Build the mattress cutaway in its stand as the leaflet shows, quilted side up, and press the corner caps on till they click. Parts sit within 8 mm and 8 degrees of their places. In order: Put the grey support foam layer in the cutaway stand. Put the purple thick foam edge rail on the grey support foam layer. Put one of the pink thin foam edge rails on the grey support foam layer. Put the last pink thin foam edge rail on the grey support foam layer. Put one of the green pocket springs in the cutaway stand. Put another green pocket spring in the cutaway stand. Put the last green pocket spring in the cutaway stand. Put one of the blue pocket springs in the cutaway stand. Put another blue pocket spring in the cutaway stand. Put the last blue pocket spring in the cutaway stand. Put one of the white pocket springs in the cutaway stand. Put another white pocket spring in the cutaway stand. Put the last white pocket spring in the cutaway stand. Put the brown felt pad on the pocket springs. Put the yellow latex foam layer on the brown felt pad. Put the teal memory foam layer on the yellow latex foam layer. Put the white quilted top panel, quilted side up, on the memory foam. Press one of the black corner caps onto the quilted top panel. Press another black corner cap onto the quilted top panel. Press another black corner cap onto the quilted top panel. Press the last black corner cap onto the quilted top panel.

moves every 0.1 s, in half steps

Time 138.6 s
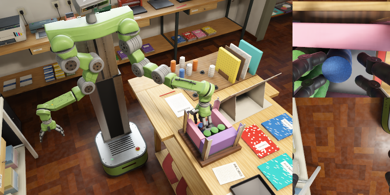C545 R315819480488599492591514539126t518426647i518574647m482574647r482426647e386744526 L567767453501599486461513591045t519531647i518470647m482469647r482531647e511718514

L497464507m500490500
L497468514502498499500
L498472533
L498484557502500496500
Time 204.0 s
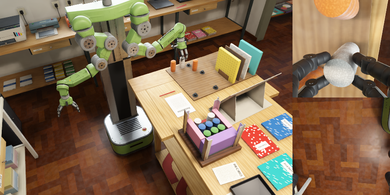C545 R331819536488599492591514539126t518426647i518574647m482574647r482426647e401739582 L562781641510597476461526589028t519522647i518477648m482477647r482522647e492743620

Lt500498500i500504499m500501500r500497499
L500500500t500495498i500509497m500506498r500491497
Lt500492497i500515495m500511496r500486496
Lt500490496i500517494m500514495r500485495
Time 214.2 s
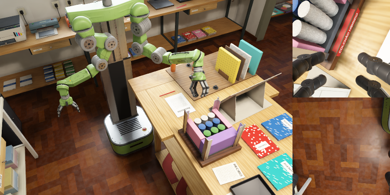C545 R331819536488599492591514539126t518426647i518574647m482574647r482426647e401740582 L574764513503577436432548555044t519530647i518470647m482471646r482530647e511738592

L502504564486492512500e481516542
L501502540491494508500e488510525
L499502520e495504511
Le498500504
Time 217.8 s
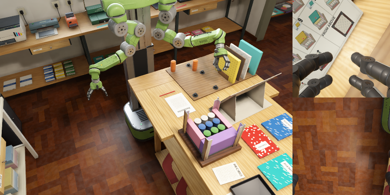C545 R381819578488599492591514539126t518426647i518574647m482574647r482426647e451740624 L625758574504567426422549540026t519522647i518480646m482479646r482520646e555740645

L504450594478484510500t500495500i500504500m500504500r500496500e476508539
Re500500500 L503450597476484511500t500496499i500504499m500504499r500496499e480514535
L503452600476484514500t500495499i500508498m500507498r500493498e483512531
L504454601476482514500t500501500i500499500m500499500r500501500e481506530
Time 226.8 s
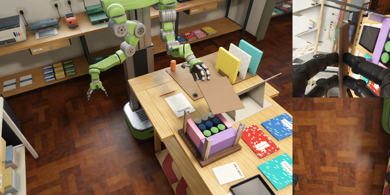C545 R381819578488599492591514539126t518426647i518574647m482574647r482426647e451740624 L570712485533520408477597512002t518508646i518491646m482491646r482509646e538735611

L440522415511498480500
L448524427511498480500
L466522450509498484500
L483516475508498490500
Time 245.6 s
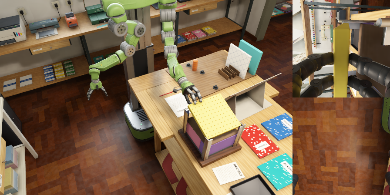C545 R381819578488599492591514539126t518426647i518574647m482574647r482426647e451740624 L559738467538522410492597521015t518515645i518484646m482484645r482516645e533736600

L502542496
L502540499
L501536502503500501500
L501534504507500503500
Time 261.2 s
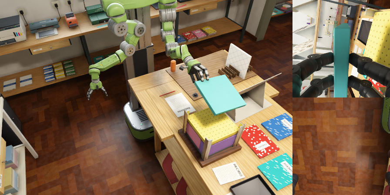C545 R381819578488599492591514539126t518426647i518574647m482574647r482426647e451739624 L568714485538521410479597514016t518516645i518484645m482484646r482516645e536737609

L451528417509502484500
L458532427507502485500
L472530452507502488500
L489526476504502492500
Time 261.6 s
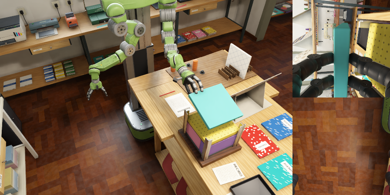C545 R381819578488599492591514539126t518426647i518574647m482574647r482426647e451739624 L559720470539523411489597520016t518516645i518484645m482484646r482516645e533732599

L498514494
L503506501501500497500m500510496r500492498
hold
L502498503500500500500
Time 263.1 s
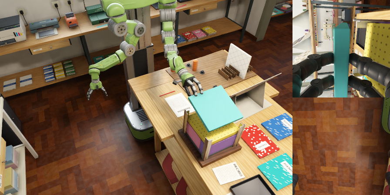C545 R381819578488599492591514539126t518426647i518574647m482574647r482426647e451739624 L559723469539523411491597521016t518516645i518484645m482484646r482516646e533733598

L500540500499500498500
L499550498
L501554497501500497500
L502550496
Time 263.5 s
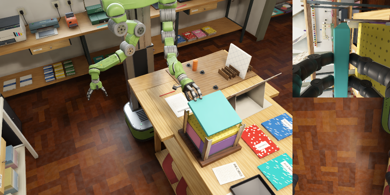C545 R381819578488599492591514539126t518426647i518574647m482574647r482426647e451739624 L559733468539523411492597521016t518516645i518484645m482484646r482516646e532736599

L504546495
L505542494
L502536496503500501500
L500530500507500503500
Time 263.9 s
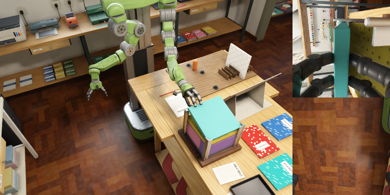C545 R381819578488599492591514539126t518426647i518574647m482574647r482426647e451739624 L560742466539523411492597522016t518516645i518484645m482484646r482516646e533738599

L499528503515500507500
L501532504521500510500
L501532504523500509500
L501528502520500508500t500493497i500507498m500507498r500490496
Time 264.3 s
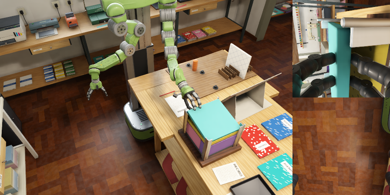C545 R381819578488599492591514539126t518426647i518574647m482574647r482426647e451739624 L560749467538536415487593534015t518517646i518486644m482486644r482518647e533736597

L501522502517500508500
L501516502513500505500i500505499m500505499r500488495
L499508503
L501504504
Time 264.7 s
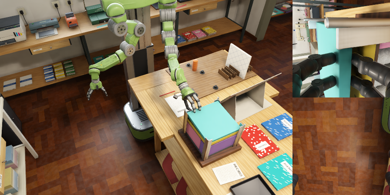C545 R381819578488599492591514539126t518426647i518574647m482574647r482426647e451739624 L560753467536544418484590541016t518518646i518486644m482486644r482518647e533733595

hold
hold
L499500506502500503500t500496499i500503500m500502500r500494498
L498500508t500501500i500501500m500501500r500500501
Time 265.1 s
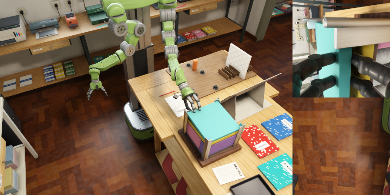C545 R381819578488599492591514539126t518426647i518574647m482574647r482426647e451739624 L559753467536545418483589542017t518518647i518485644m482486644r482519647e533733595

L497500514502502503500i500499500m500499500r500501500
L495498518t500501500i500498500m500499500r500501500
L495496521t500501499m500499499r500502499
L495494521t500502499i500498499m500499499r500502499
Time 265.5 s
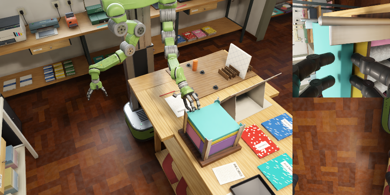C545 R381819578488599492591514539126t518426647i518574647m482574647r482426647e451739624 L558753470535546418483589543021t518520647i518483645m482484645r482521647e533735598

L496492512t500503500i500498500m500497500r500503499
Li500496501m500495501r500503500
Li500496502m500495502
Lt500501500i500496502m500496502
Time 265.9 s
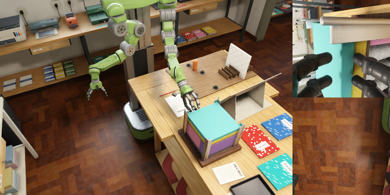C545 R381819578488599492591514539126t518426647i518574647m482574647r482426647e451739624 L558753471535546418483589543028t518523646i518479646m482479646r482524647e533735599

Li500497501m500497501
hold
L497494509i500501500m500500501r500499500
L492490520t500496499i500506499m500506499r500493498
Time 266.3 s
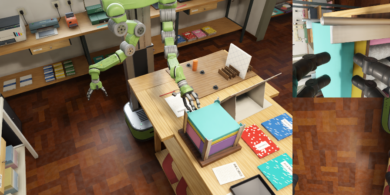C545 R381819578488599492591514539126t518426647i518574647m482574647r482426647e451739624 L558752472535546418483589543030t518523646i518478646m482477647r482523647e533735599

L490484536501502497500t500498500i500502500m500501500r500497500
L490476553503506493500i500501500m500502500r500498500
L505476571504512488500t500496499i500506498m500506498r500494498
L530480586504518485500t501500500i500501500m500501500r500499500
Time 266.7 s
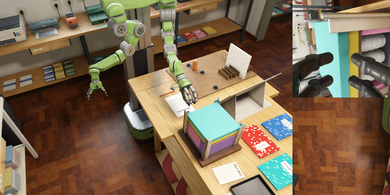C545 R381819578488599492591514539126t518426647i518574647m482574647r482426647e451739624 L557748483533546417491589545021t518519646i518483645m482482645r482517645e533739608

L553486595506520484500t500497499i500505499m500505499r500495499
L567490595508520483500t500501501i500497501m500497501r500503501
L573494593508520483500t500498500i500502500m500503500r500498500
L575498592505518482500t500501501i500497501m500497501r500503501
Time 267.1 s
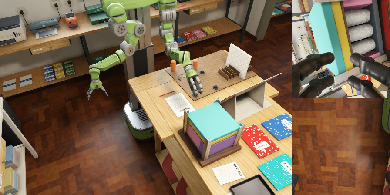C545 R381819578488599492591514539126t518426647i518574647m482574647r482426647e451739624 L570746502526546415508587549020t519519646i518483646m482483646r482517646e537744624

L576498593505518482500
L576500593505518482500i500497501
L578498592505516482500
L578502592505516482500
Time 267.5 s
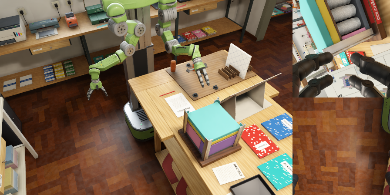C545 R381819578488599492591514539126t518426647i518574647m482574647r482426647e451739624 L585747521521546414524583550023t519520647i518480647m482481646r482519646e539747637

L575502592505516482500r500501500
L573504593504514481500
L573504593504514481500
L573506596504514481500
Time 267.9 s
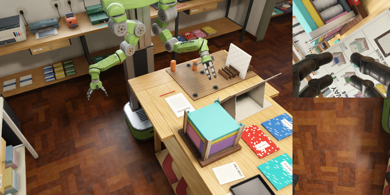C545 R381819578488599492591514539126t518426647i518574647m482574647r482426647e451739624 L599747540517546413540577549023t519520647i518480647m482481646r482520646e540749645

L571506597504512481500
L569506598501512480500
L567508597501512480500
L565510599501510477500
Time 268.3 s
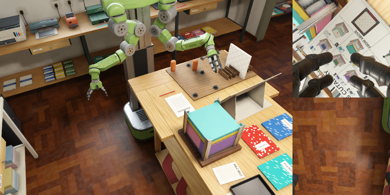C545 R381819578488599492591514539126t518426647i518574647m482574647r482426647e451739624 L613749559516544412555570545023t519520647i518480647m482481646r482520646e541750649

L560510602501508477500
L557510604500506478500
L553512606499506477500
L547516608497504475500
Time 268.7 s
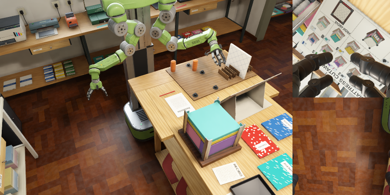C545 R381819578488599492591514539126t518426647i518574647m482574647r482426647e451739624 L624751581519541411568560542023t519520647i518480647m482481646r482520646e542752652

L543516609498502472500
L537518611498502472500
L535518612495500472500
L532518614494498470500
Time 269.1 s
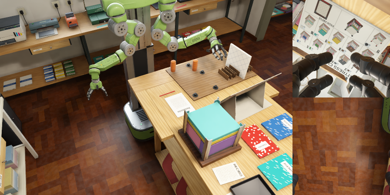C545 R381819578488599492591514539126t518426647i518574647m482574647r482426647e451739624 L631754603525534409579547539023t519520647i518480647m482481646r482520646e542754656

L531520612494496470500
L529522613494496470500
L531522612493496468500
L532522611493494466500
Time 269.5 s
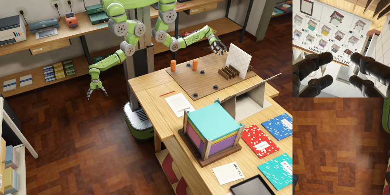C545 R381819578488599492591514539126t518426647i518574647m482574647r482426647e451739624 L638758626534523409587530539023t519520647i518480647m482481646r482520646e544757659

L537522611493494466500
L545522608492494464500
L549520597491494465500
L550518584492494467500e553490542
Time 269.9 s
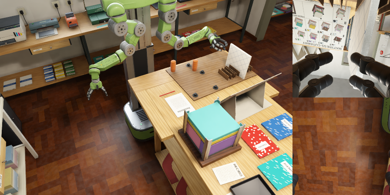C545 R381819578488599492591514539126t518426647i518574647m482574647r482426647e451739624 L647762646541508409590511541023t519520647i518480647m482481646r482520646e552758666

L541514564492494471500
L522508539495496479500
L505504518499498488500
hold
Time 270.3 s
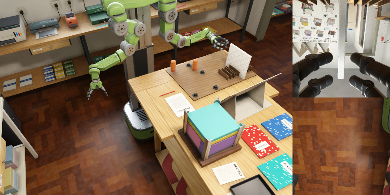C545 R381819578488599492591514539126t518426647i518574647m482574647r482426647e451738624 L651764654542500409591500542023t519520647i518480647m482481646r482520646e558757671

L498498501
L500498500500498500500
hold
hold
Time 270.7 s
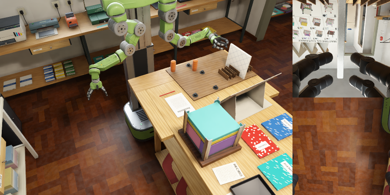C545 R381819578488599492591514539126t518426647i518574647m482574647r482426647e451738624 L651764654543500410590500543023t519520647i518480647m482481646r482520646e558757671

L502500492
L507500478
L515500458
L523500445
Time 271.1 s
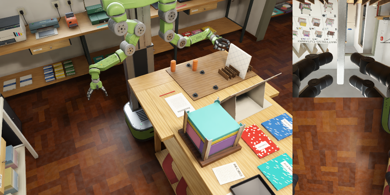C545 R381819578488599492591514539126t518426647i518574647m482574647r482426647e451738624 L654764648543500410590500543023t519520647i518480647m482481646r482520646e558757670

L523502448
L518500459
L511498470
L507498478
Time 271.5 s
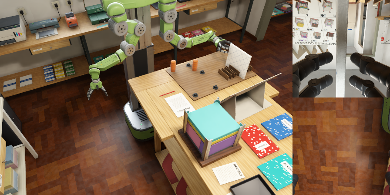C545 R381819578488599492591514539126t518426647i518574647m482574647r482426647e451738624 L658764640543500410590500543023t519520647i518480647m482481646r482520646e560757668

hold
hold
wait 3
L496498498
L495498496
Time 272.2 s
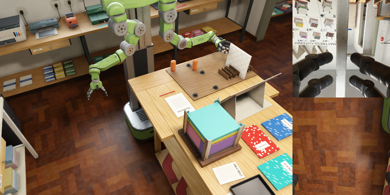C545 R381819578488599492591514539126t518426647i518574647m482574647r482426647e451738624 L658764639543500410590500543023t519520647i518480647m482481646r482520646e559757667

hold
hold
hold
Lt500496500i500505500m500504500r500496500
Lt500495500
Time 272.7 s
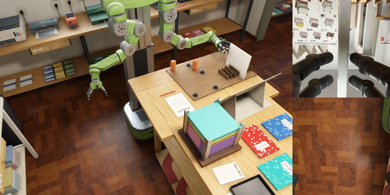C545 R381819578488599492591514539126t518426647i518574647m482574647r482426647e451738624 L658764639543500410590500543022t519519647i518481647m482481646r482519646e559758667

Lt500495500i500505500m500505500r500495500
Lt500495500i500505500m500505500r500495500
Lt500495500i500505500m500505500r500495500
Lt500499500i500502500m500505500r500495500
Lt500498499i500504499m500503499r500498499
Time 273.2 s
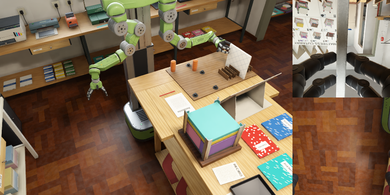C545 R381819578488599492591514539126t518426647i518574647m482574647r482426647e451738624 L658764639543500410590500543011t519514647i518486647m482487647r482513647e559758667

Lt500494497i500509496m500508497r500493497
Lt500490496i500513494m500512495r500488495
Li500514494m500513494r500487494
Lr500488495
Li500512495m500511495
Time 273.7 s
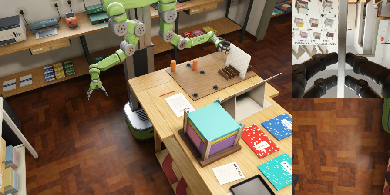C545 R381819578488599492591514539126t518426647i518574647m482574647r482426647e451738624 L658764639543500410590500543005t519511646i518489646m482490646r482511646e559758667

hold
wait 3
L498486501
L499470503
L499446503
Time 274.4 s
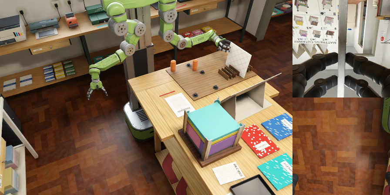C545 R381819578488599492591514539126t518426647i518574647m482574647r482426647e451738624 L658760639543501410590500543005t519511646i518490646m482489646r482511646e559757667

L498428501497500499500
L497420495496500505500
L493422486495500511500
L484428462494500519500
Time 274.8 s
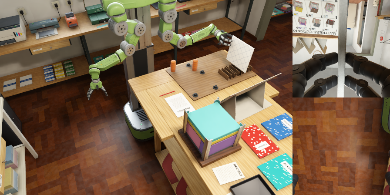C545 R381819578488599492591514539126t518426647i518574647m482574647r482426647e451738624 L657745637544501410590506544005t519511646i518490646m482489646r482511646e559755667

L474434440492500527500
L466440422490500531500
L462444409490500531500
L460450406489500530500
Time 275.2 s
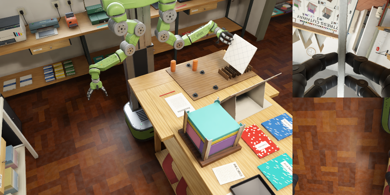C545 R381819578488599492591514539126t518426647i518574647m482574647r482426647e451738624 L651733620544505410586528543005t519511646i518490646m482489646r482511646e553754661

L459452405489500530500
Re500502500 L457456406489502530500e468486478
L459458405490502528500
L457460406489500527500
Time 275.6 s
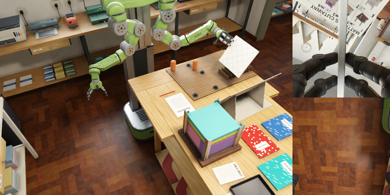C545 R381819578488599492591514539126t518426647i518574647m482574647r482426647e451739624 L643724601542507410578548540005t519511646i518490646m482489646r482511646e547751656

L456462404489500527500
L455462402489500527500
L455464402489500527500
L453468403489500527500
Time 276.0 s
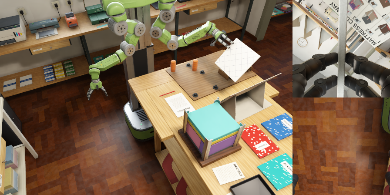C545 R381819578488599492591514539126t518426647i518574647m482574647r482426647e451739624 L634717580541509409566566536005t519511646i518490646m482489646r482511646e543749653

L452470405491500526500
L451472403491500526500
L451476403491500526500
L451480403490500524500
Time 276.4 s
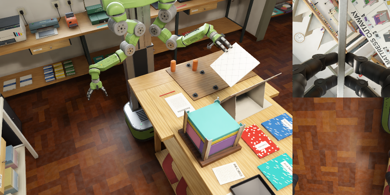C545 R381819578488599492591514539126t518426647i518574647m482574647r482426647e451739624 L624712560540510409553579532005t519511646i518490646m482489646r482511646e542746650

L451482403491500523500
L451486403491500523500
L448488402491498523500
L448494402493498522500
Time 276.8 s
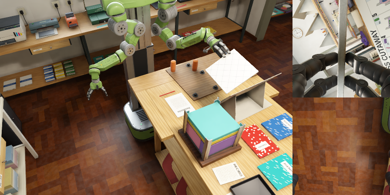C545 R381819578488599492591514539126t518426647i518574647m482574647r482426647e451739624 L615709542539511409540587527005t519511646i518490646m482489646r482511646e543743644

L448498402495498521500
L447502401496498522500
L445506402497498521500
L446508404496498519500
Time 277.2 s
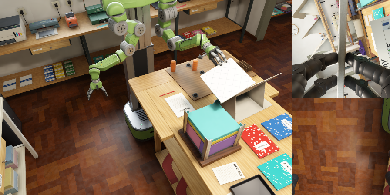C545 R381819578488599492591514539126t518426647i518574647m482574647r482426647e451739624 L603710519539514409524594525005t519511646i518490646m482489646r482511646e544739635

L446512404496498519500
L444514405497498521500
L446516406499498520500
L446520406499498520500
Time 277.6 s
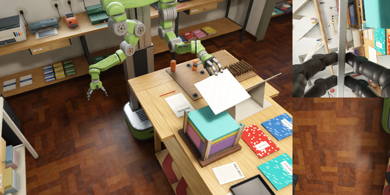C545 R381819578488599492591514539126t518426647i518574647m482574647r482426647e451739624 L592713498538517409510597523005t519511646i518490646m482489646r482511645e544735622

L447522408497496521500
L448526414497494521500
L456528426496494519500
L471528450499496516500
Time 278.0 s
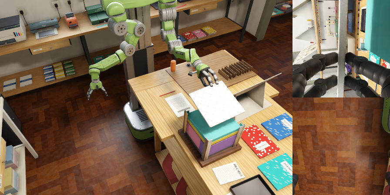C545 R381819578488599492591514539126t518426647i518574647m482574647r482426647e451739624 L582718481539521410495598520005t519511646i518490646m482489646r482511645e542731610

L486522476499498513500
L497514492
hold
L502500503
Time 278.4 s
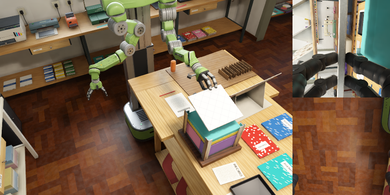C545 R381819578488599492591514539126t518426647i518574647m482574647r482426647e451739624 L581720479538522410491598520005t519511646i518490646m482489646r482511645e541731607

hold
hold
hold
L502498503
L503498505
